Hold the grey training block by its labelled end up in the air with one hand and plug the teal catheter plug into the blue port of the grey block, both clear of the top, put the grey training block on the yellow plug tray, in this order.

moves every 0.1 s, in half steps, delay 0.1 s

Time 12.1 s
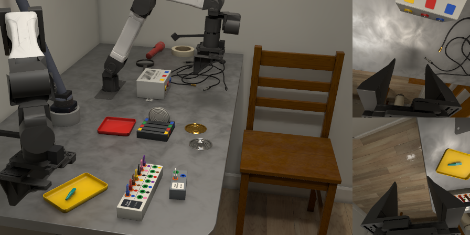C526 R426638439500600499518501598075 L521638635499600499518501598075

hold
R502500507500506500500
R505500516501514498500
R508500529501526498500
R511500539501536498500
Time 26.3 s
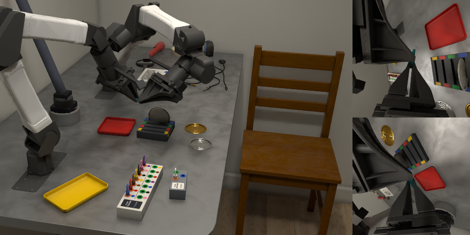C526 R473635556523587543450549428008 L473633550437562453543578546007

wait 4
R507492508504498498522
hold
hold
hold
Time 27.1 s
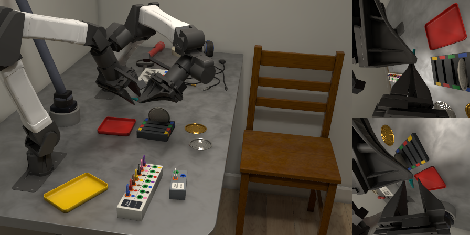C526 R473635556523587544451549428030 L473633550437562453543578546002

R505490506502500497500
R498480499
R490468493500502497500
R482450481501504498500
R483440469500508500500 L497504500
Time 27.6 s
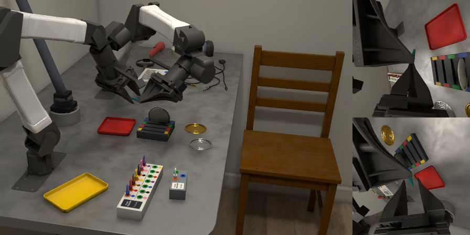C526 R472633555523587543450548428030 L473633550437562453543578546002

R493450447498512509500 L504496501498500496500
R506470424495516516500 L512484501492500491500
R521488403494524521500 L520472500483502487500
R529498396496528522500 L530460498475504481500
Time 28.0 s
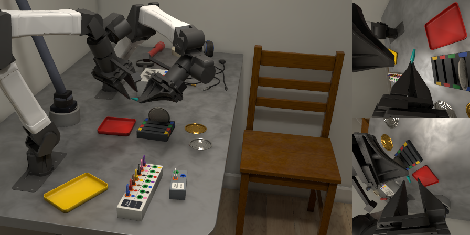C526 R472627545521590539442544431030 L474633550438563452544578544002

R540508389496530525500 L544448496467504474500
R546518381499532527505 L554442489462506471500
R549522384502534527500 L561450483460506470500
R548524391505534526513 L563460477462506471500
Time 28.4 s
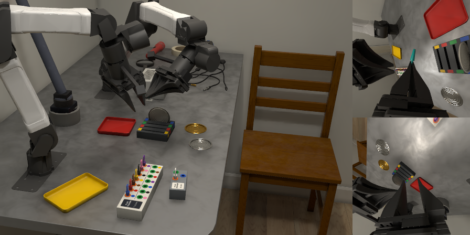C526 R479629526515593534425533442030 L481628550445562445556577531002

R550522395506532525500 L560466478466506472500
R550524395507532523521 L557468478468506473500
R553526395510534523500 L555468477468506470500
R552530396512536524509 L558470477468506470500
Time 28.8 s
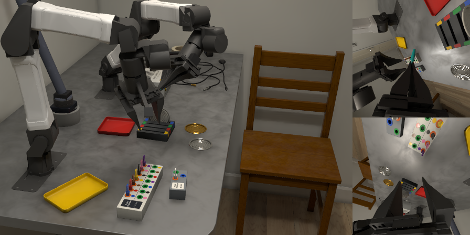C526 R487633508508594534411522460051 L490620546454560434570570514002

R552532399513536523500 L561470476469506468500
R552534399514534521508 L563468477469506468500
R553538402515534519500 L563462477468506466500
R553544405517534521500 L560460478468506466500
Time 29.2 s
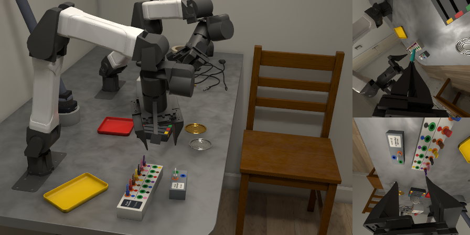C526 R496638491504592539403512481068 L500615543462556426582557501002

R549554414518536519500 L559462479470506464500
R543562424518536516500 L556468483473506467500
R534564443516532512500 L551474483476506472500
R525558461513524510500 L544482486480504477500
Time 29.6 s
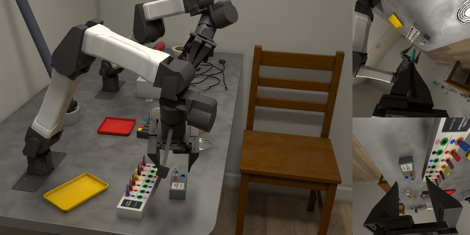C526 R504647477503588546400503501068 L509608540471550418592537490002

R515540477509516504500 L529492492488502486500
hold
hold
L506498499
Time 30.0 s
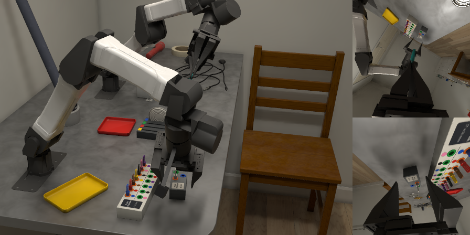C526 R505653474504587550400499509068 L513606539474547416595529488002

hold
hold
R505516506503498500500
R502528514503494500500
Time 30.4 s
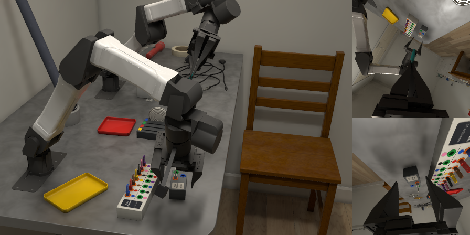C526 R505653474504587550400500509068 L513606539475547415595529487002

R501540521506492499500
R500548530507490500495
R499552534507490500500
R499552534507490500500
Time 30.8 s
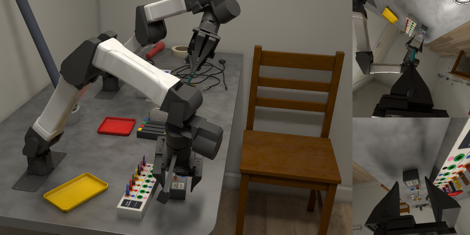C526 R506657476503586551400500506065 L513605539475547415595528487002

R497544528
R497534520504494501500
R496524515
hold
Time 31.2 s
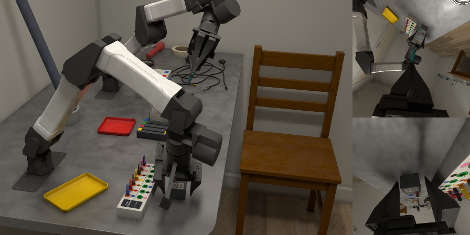C526 R506663480502585553400501502063 L513605539475547415595528487002

hold
R498512509504498501460
R498512509504498501460
R497512508503498502460
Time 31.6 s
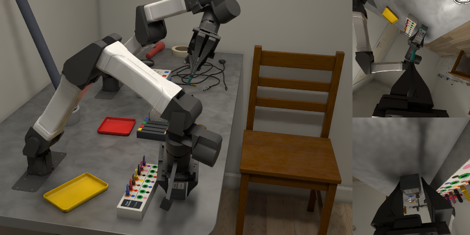C526 R506663480502585553400502501040 L513605539475547415595528487002

R497512508503498502490
R497510508503500502490
R497510508503500502490
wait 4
R497482510503500500500
R498450516501502498500
R491416528502506501500
R486386542502512501500
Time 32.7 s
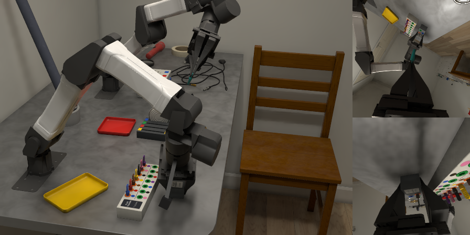C526 R505662482500584554400499502040 L513605539475547415595528487002

R475376559505520504500
R463380575507524508500
R457396586510528513500
R453412595512528517500 L503504500
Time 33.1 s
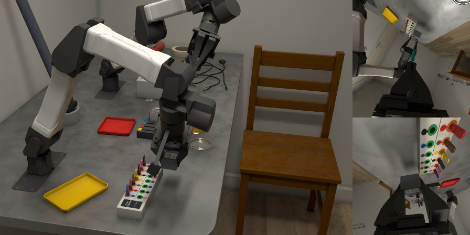C526 R500645491502584555401494512040 L513605539475547415595528487002

R445428601514528518500 L492494501
R441438606514528521500 L478486506500500500500
R442444609514526521500 L460482512503498502500
R444448609516526522500 L444476517505498504500
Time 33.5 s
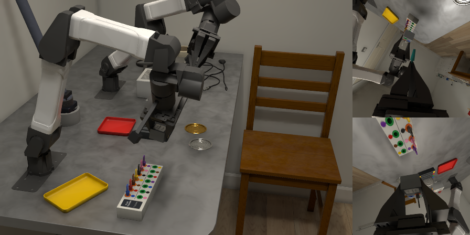C526 R492634506502581559405482527040 L511606539474548416595530488002

R441454613516524525500 L433470514504500505500
R436458617515524527500 L431472515504502505500
R436462620515522527500 L436478514505500506500
R441466616515522527500 L442492513508500506500
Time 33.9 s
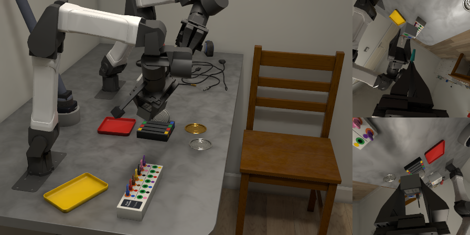C526 R482628524498577564414466538040 L501603542471549418593535489002

R451472606516520525500 L446502511510500507500
R461478591513516523500 L446506509508500509500
R473484562 L452504503507498508500
R485488536508504506500 L460502500505498504500
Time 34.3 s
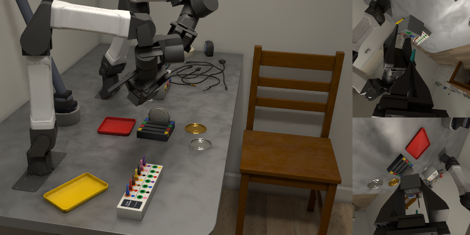C526 R475625540495573569425452545040 L492604543468552421591541491002

L474500498
R496490512506500499500 L486498499500500500500
hold
hold
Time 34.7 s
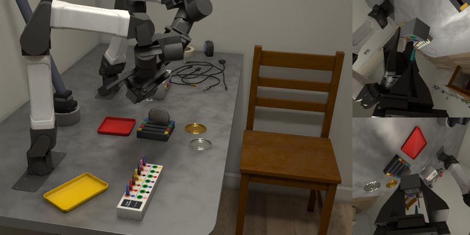C526 R474625542493572569427450546040 L489605543468553422590543492002

L492494497494498498500
L492500494491496496500
L489508489486494495500
L485512486484494495500
L486510489485494496500
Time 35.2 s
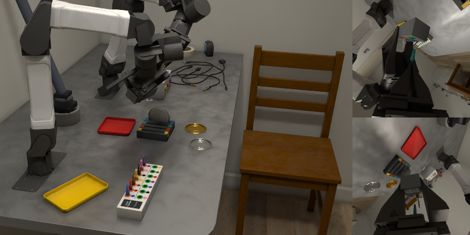C526 R474625542494572569427450546040 L488607542470551419591542492002

L489504494490496497500
L492498497
hold
L494494501497500498500
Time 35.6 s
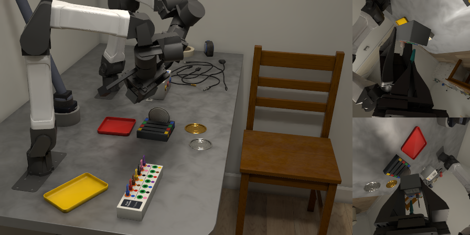C526 R474625542494572569427450546040 L487609541472546416591540492002

hold
hold
hold
L490494503
L489496504
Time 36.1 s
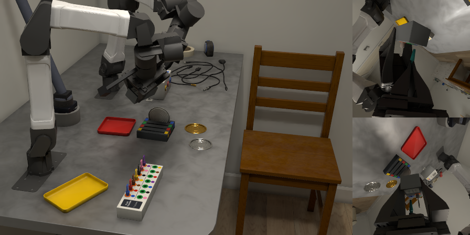C526 R474625542494572569427450546040 L487609541472545415591540491002

L488500506
L488504506496498499500
L486506505
L486508505
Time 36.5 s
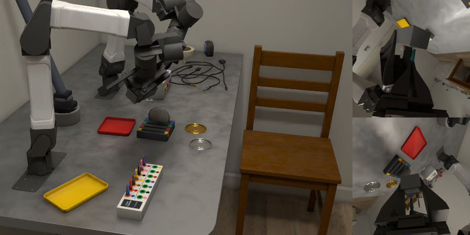C526 R474625542493572569427450546040 L486610541472545415591540491002

L489508504498500499500
L491508506
L494504505
hold
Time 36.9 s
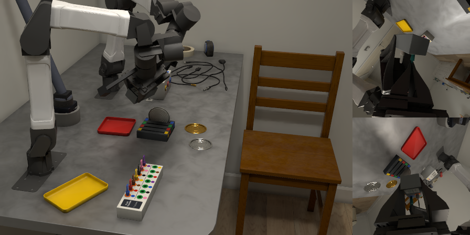C526 R473625542493572569427450546040 L484612542473544415591540491002

hold
R511486506512494491500 L487520510506508509500
R522482507518486483500 L484540518511514516500
R530478508523480477500 L476556525515520524500
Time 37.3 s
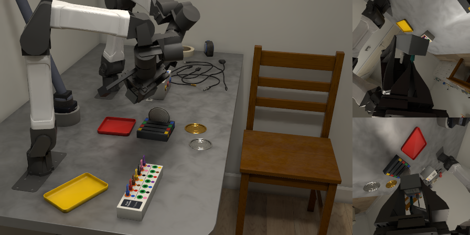C526 R474625542493572569426450545040 L485612542473544414591539491002

R544472506525480471500 L477572527518522529500
R551466506527482465500 L474584531523520533500
R554458509526486462500 L468598536532516534500
R550450513518502466500 L460602542542500530500
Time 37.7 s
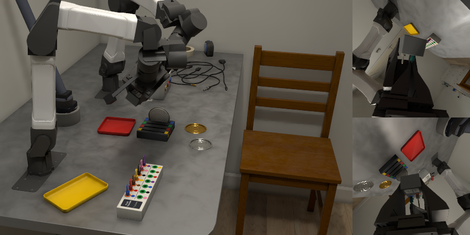C526 R474626542487567573418451531040 L483614543458538418587543476002

R547440518509522472500 L455606549555482524500
R547436521503536477500 L453610555563470520500
R547430521502542474500 L445610561569464518500
R547428521502544474500 L439616567574464519500
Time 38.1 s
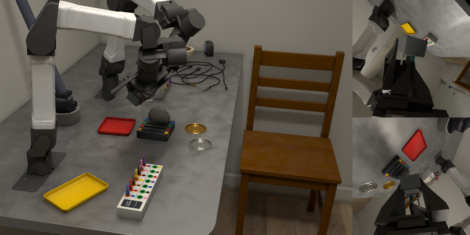C526 R474626542491572569424450542040 L483615543466542416590542485002

R551430519505540471500 L436622570574466522500
R556440515512516464500 L443622565562486530500
R561450509524490458500 L452618559548508539500
R562456505532470452500 L454612553539526545500
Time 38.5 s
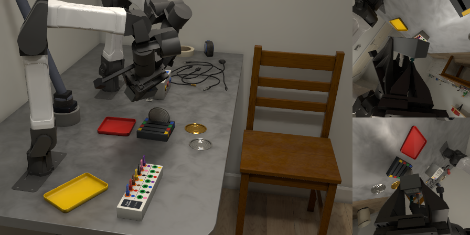C526 R473624543497576565435450556040 L483615543482548414593538501002

R562458505538464451500 L461608548532532547500
R561460509538462451500 L467600543529534545500
R557456511538466454500 L470596542528530539500
R551450516526488462500 L459598547538512532500
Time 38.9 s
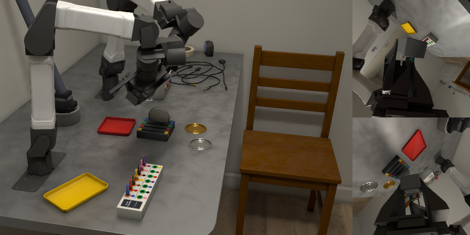C526 R474625541490570571423450539040 L483615543464541416589543483002

R544444518513512470500 L450602552553488526500
R543440523505532476500 L445608559564472521500
R546436522502540474500 L441614563571464519500
R547434521501544473500 L436618567574464519500
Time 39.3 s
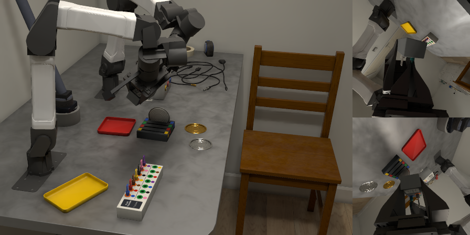C526 R475625542490570570423450539040 L483615543464540416589542482002

R551436519502540471500 L435624571574468522500
R556444515511516466500 L444620566562488530500
R560454508523490460500 L452614559550510541500
R562458505531472453500 L457608553539526545500
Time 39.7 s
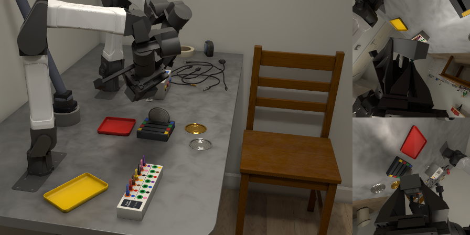C526 R473624543497576565434450556040 L483615543481548414592538501002

R559460505537464452500 L461602548532534544500
R558462509537462452500 L466598544526534542500
R554460511537462452500 L470592540525532539500
R550458513532474459500 L469590537529524535500
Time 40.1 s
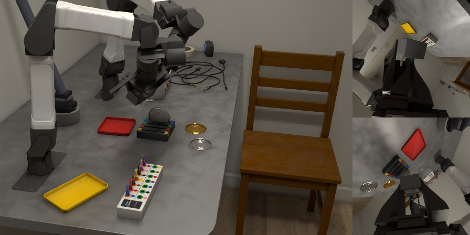C526 R474625541491570571423450539040 L483615543464541416589543483002

hold
R542454517523494470500
hold
hold
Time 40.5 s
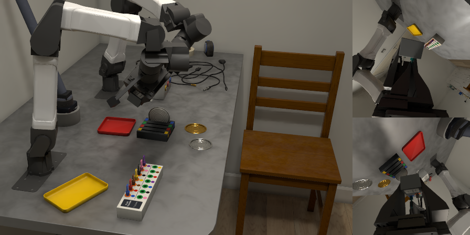C526 R475626541485566574417452527040 L483615543453535419585545470002

R532462517513508477500 L473576532539492518500
R523468515505514484500 L477562527536484512500
R513474515499518489500 L480546523531478506500
R500480513496520495500 L481528518526476502500
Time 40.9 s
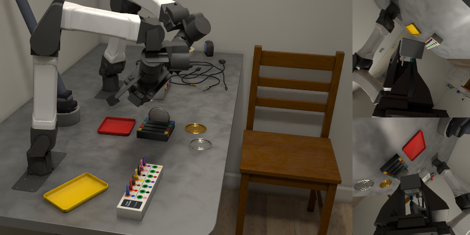C526 R476626541487568572419451532040 L484615543457537418586543474002

R493486510492522501500 L486508509518474496500
R487496507490522507500 L496490502512474491500
R483506502489514511500 L508468493500480487500
R478514499491506516500 L515450487488490486500
